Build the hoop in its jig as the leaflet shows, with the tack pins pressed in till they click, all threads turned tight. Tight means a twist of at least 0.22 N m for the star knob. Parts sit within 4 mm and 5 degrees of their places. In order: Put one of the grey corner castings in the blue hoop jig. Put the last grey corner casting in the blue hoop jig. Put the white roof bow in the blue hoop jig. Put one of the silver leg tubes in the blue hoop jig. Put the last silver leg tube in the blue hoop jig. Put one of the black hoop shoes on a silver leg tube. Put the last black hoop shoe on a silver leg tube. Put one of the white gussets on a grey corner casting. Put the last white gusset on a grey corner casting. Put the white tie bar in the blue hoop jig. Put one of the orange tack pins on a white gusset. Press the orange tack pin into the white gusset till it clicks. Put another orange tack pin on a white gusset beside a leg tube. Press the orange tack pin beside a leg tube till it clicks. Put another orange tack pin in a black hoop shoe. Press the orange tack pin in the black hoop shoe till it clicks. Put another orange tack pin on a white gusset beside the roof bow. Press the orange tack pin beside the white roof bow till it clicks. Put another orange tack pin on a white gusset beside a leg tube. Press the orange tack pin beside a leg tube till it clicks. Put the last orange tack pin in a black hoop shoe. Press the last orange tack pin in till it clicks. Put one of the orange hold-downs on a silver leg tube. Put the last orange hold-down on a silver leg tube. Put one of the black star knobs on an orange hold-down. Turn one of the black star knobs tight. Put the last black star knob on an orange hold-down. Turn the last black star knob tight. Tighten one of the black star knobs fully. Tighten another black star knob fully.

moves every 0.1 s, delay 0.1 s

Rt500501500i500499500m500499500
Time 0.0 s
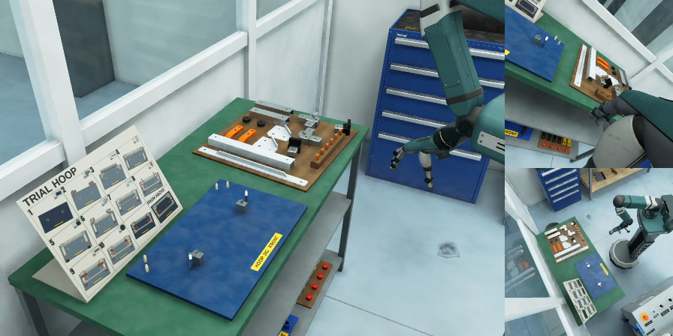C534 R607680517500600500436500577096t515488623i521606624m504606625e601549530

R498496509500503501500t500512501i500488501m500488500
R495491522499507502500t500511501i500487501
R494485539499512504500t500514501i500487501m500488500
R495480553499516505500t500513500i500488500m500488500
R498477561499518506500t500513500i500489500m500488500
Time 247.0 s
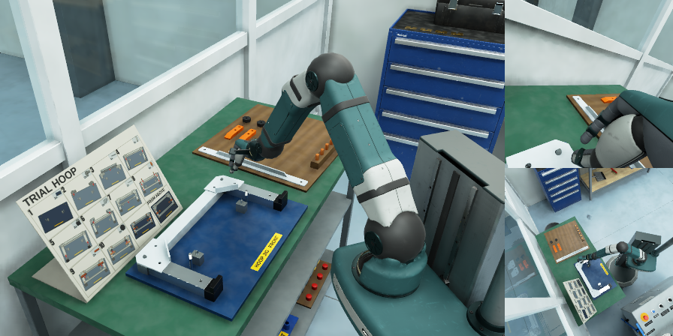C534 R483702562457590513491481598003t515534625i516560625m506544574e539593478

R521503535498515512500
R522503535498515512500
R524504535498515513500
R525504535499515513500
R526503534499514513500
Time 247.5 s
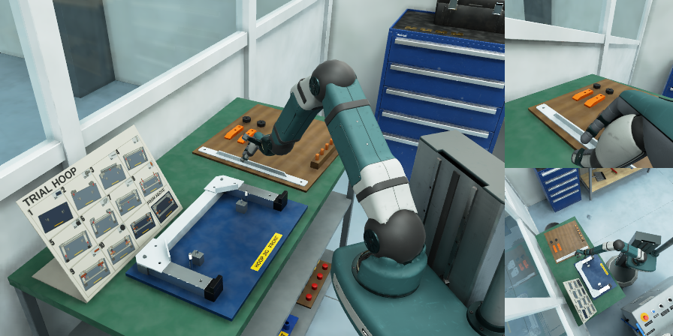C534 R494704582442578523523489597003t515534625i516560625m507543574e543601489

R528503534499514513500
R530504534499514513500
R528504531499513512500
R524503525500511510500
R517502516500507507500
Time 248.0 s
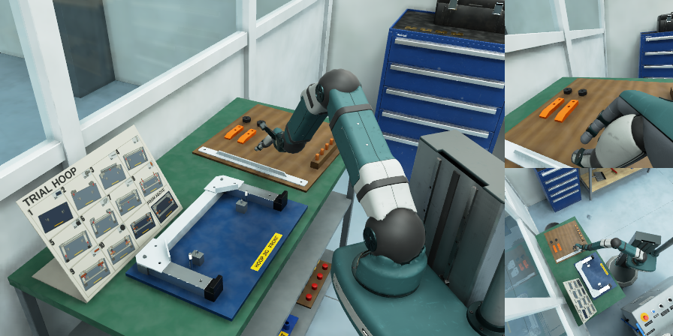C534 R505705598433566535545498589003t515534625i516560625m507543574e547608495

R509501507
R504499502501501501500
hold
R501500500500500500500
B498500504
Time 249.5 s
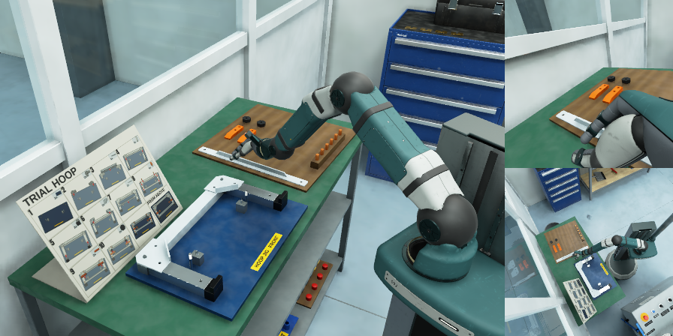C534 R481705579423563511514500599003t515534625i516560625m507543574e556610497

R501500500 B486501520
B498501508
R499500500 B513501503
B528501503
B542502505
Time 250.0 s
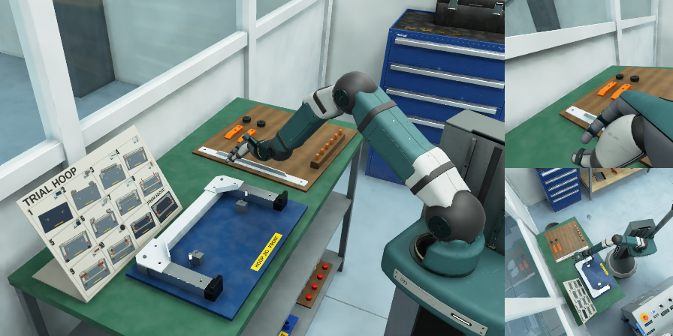C534 R479705577422562509512500599003t515534625i516560625m507543574e557610497

B552502505
B559502502
B562501499
B560501499
B553501499
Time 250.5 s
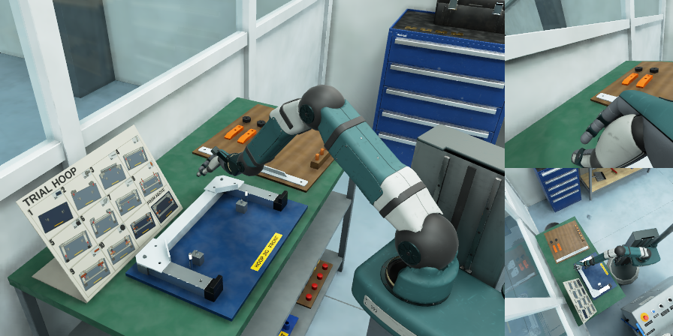C534 R456705556423563509511500599003t515534625i516560625m507543574e536610478

B543501499
B530501498
B515501497
B505501492
B502501480
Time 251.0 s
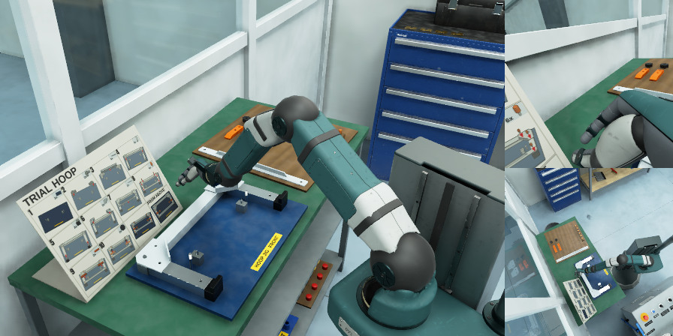C534 R444705545423563509511500599003t515534625i516560625m507543574e522610465

R501500500 B504501465
B506501449
R501500501 B507501437
B508501429
R500500500500500500500 B509501427
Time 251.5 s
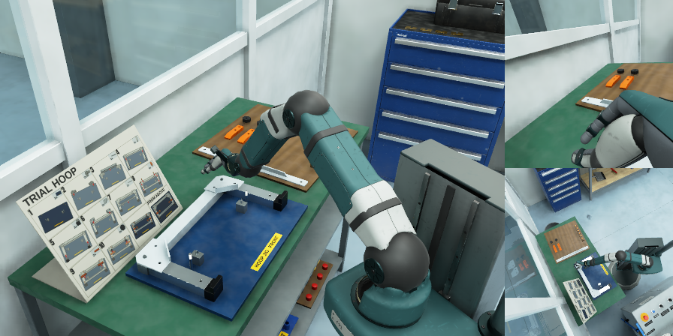C534 R469705566426563523530500595003t515534625i516560625m507543574e530610473

B509501428
B508501433
B507501443
B506501457
B504501474
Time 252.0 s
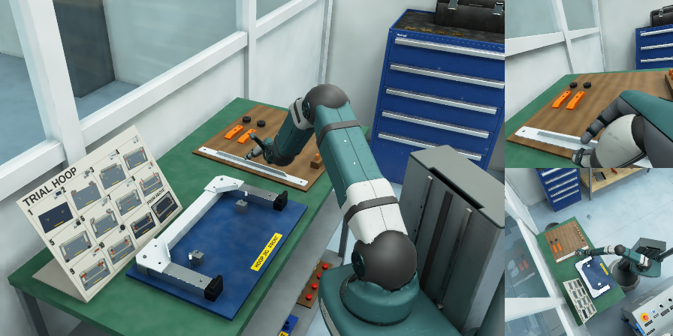C534 R498705584432563538548500588003t515534625i516560625m507543574e538610480

R499500500
R499500500
hold
hold
hold
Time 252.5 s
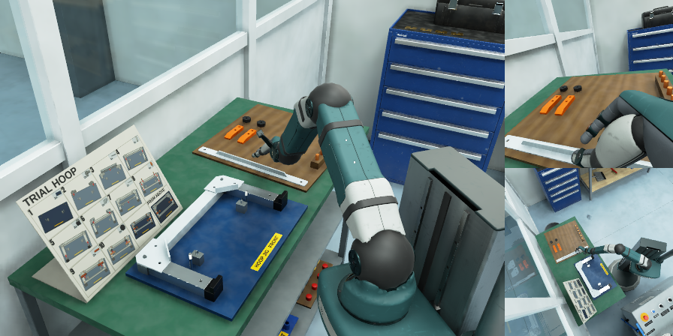C534 R502705586433563540551500586003t515534625i516560625m507543574e541610481

hold
hold
R497500507500500500500 B500500500
R494500515
R491500523
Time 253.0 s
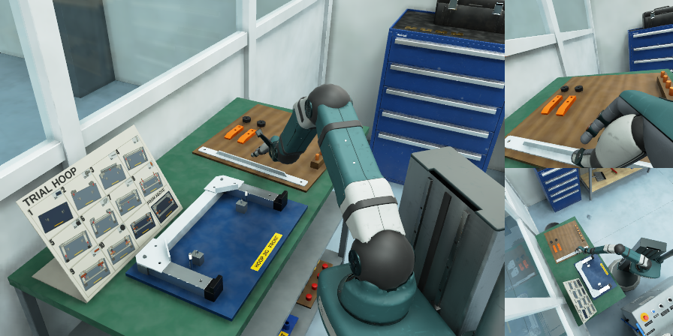C534 R501705589433563540551500586003t515534625i516560625m507543574e540612482

R490500527
R491500525500500500500
R493500520
R497500511
hold
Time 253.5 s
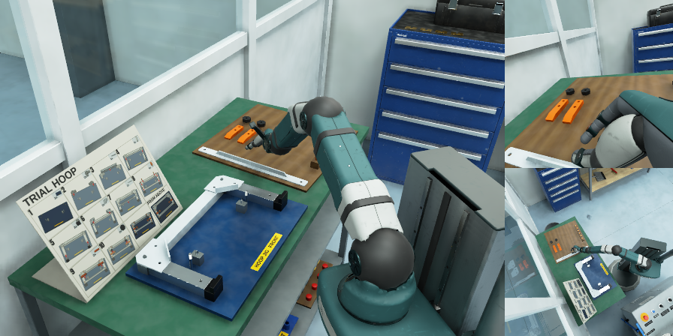C534 R496705599432563539550500586003t515534625i516560625m507543574e538620486

hold
hold
R501509500
R501518501
R501528501
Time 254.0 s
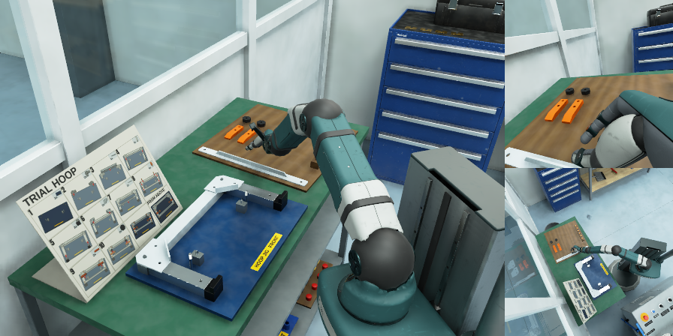C534 R497708599433563539550500586003t515534625i516560625m507543574e538622486

R501532501
R501530500
R501523500
R500515499
R500509500
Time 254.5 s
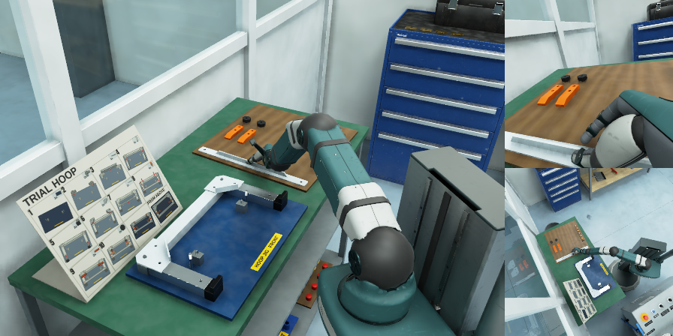C534 R497722600433563539550500586003t515534625i516560625m507543574e537633490

R500504500
hold
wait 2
Rt500506500i500496500
hold
Rt500506500i500495500
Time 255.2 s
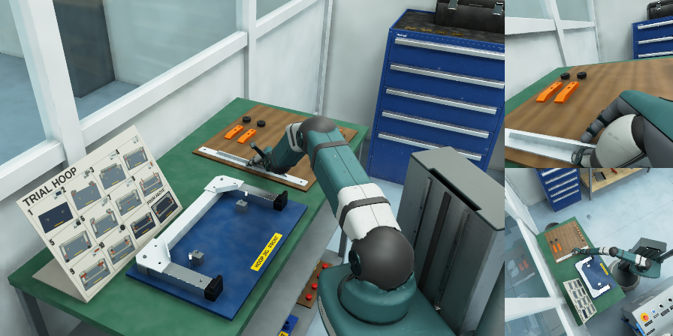C534 R497723600433563539550500586002t515535625i516560625m507543574e537634490

Rt500506499i501495500
Rt500501499i501495500
Rt500503499i500498499
Rt501510497i501492497m500500499
Rt502518494i503486494m500500497
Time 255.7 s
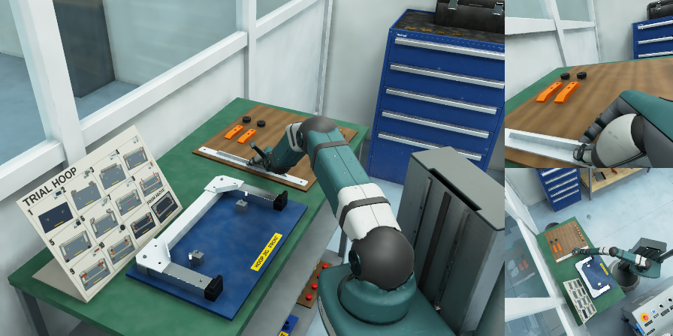C534 R497723600433563539550500586000t515539625i516555626m507543574e537634490

Rt502522492i503482492
Rt502520492i503481492m500500497
Ri503481491m500500497
Rm500500497
R500500500m500500497
hold
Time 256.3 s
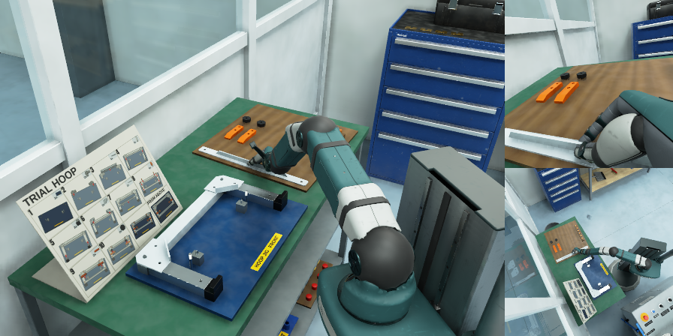C534 R497723600433563539550500586000t515541624i516554625m507544569e537634490

Rm500500497
R500496500
R500488500
R500476500m500500497
R500466499
R505460495
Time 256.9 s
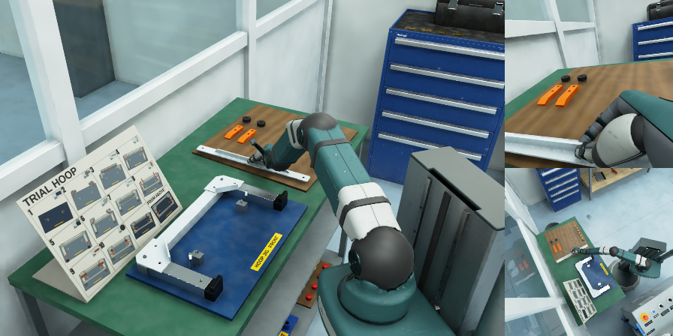C534 R497717600433562539551500586000t514542624i516554625m507544565e538628488

R515459488500501499500t504519492m500501499
R526467479500503500500
R535482470500504500500
R540495464500505500500
R542500462500505500500
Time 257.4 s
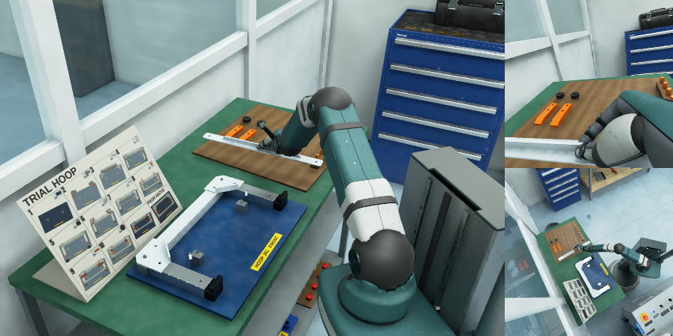C534 R509702590435563543555500584000t514542624i516555625m507545563e545608481

R540500461500505500500
R539500459499505500500
R538501458499506500500
R537501456500506500500
R533501459500505500500
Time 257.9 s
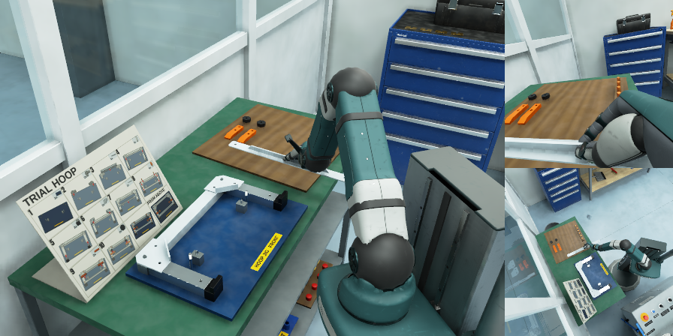C534 R529702572439563548562500579000t514542624i516555625m507545563e551598475

R526500466500504500500
R517500477500503500500
hold
hold
R500500500t505519492
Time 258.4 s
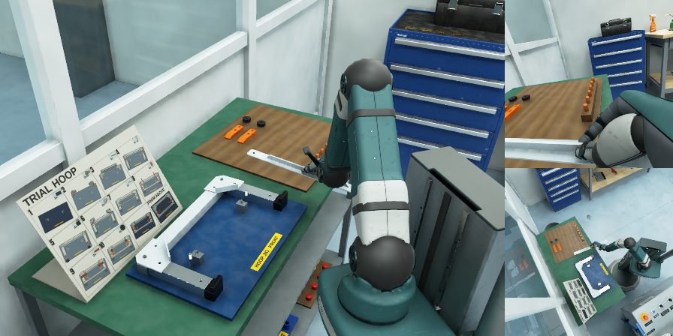C534 R541702558442562553567500574000t514542624i516555625m507545563e556592470

R500500499
R501495495499500500500
R501486488498501501500
R502475480497502502500
R503467473496502503500
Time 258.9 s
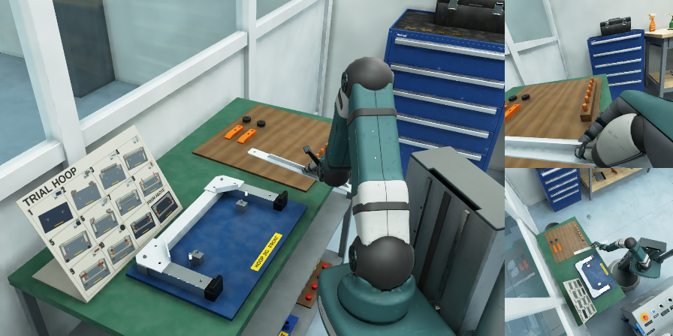C534 R541699555442563552568502574000t515542624i516555625m507545563e556587464

R502466472495502503500
R502470475496502503500
R501480483497501502500
R500491492
R499498499499500500500
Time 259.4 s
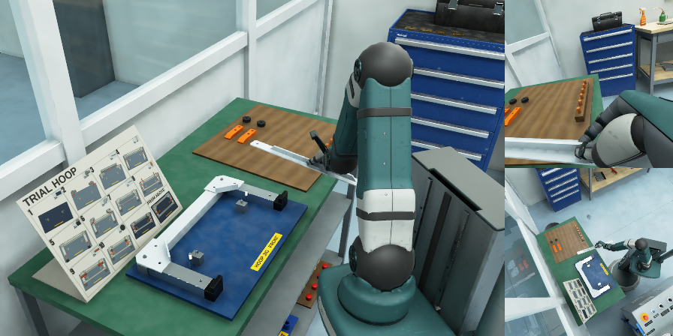C534 R543685543441563550570509571000t515542624i516555625m507545563e558577448

hold
hold
B500500502
B499500510
B498500522
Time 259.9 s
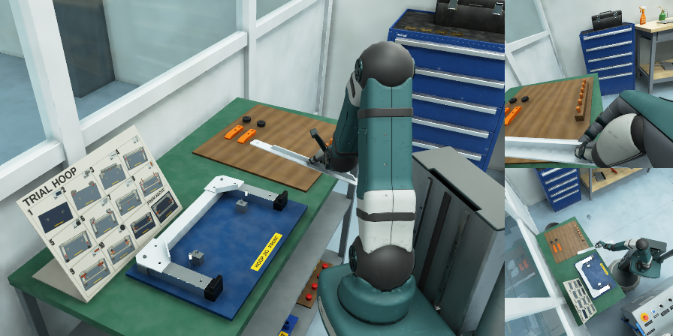C534 R542685543441564549570509571000t515542624i516555625m507545563e557577448

Rt506519492i503481492 B496500535
R500499499 B495500546
B494500556
R499500499i499480490 B493500564
B492500570
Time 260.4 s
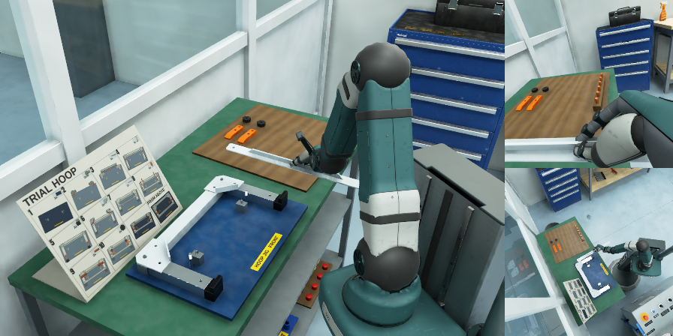C534 R527685538435564541560510580000t517542624i522554626m507545563e555576446

B492499576
R500499500500500500500 B491499580
B491499583
Rt507518492i501481491 B491499582
B491499581
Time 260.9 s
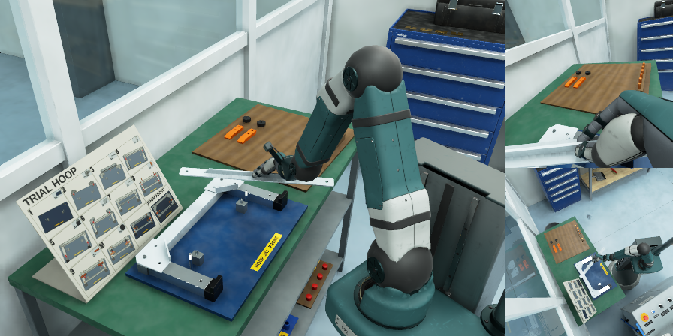C534 R499685523426564522536510593000t515542624i519554625m507545563e551577442

B492499577
Rt508519492i503482492 B492499572
B493500564
B494500556
Rt501520492i494479489 B495500547
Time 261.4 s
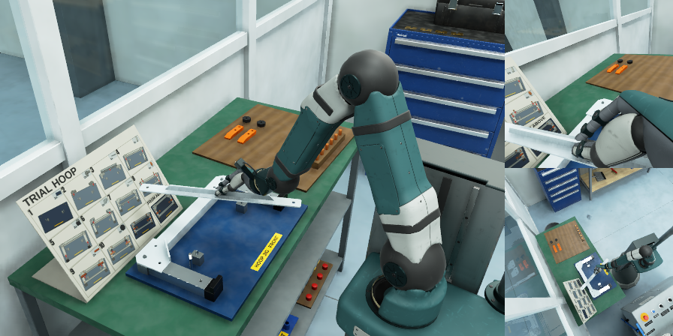C534 R477685501423564501510510599000t520541624i526553625m507545563e548576436

Rt503520492 B496500535
R500499500 B497500523
Rt514518493i499482492 B499500512
R501499501t508517493i501484493
hold
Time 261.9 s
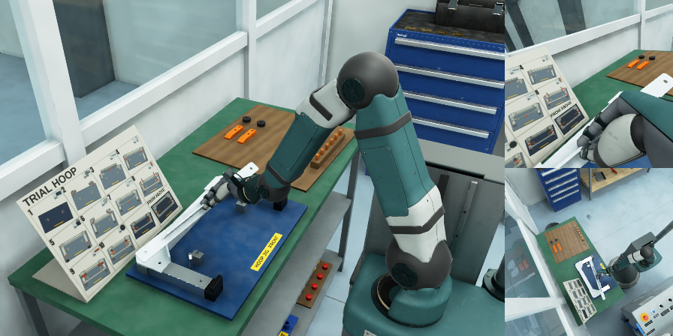C534 R469685489423564492498510600000t509544623i519552625m507545563e548576434

hold
B500500500
B498500500
B492500500
B485500500
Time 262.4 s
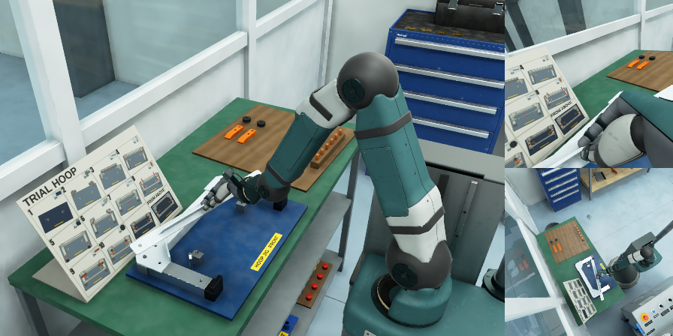C534 R469685490423564493498509600000t507544623i517552625m507545563e548576435

B477500501
B470500501
B463500501
B456500501
B450500501
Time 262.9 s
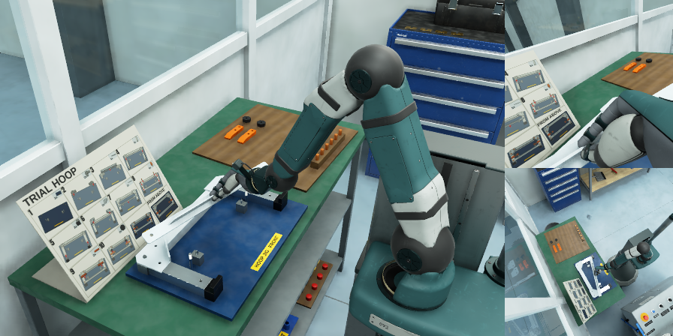C534 R476685503423564493498509600000t507544622i517552625m507545563e555576450

B445500500
B440500500
B436500500
B432500500
B429500500
